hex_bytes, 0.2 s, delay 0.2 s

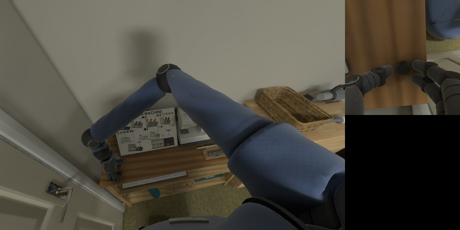R -346 839 320, 0 100 0, 2 0 -100, 35, tips 0 -30 176, 15 28 178, -15 28 178. Base. Camera 876, 0 71 70, 100 0 0

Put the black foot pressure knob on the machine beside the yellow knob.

7FF7FD817800800800C45800800800800800800800800800800800800
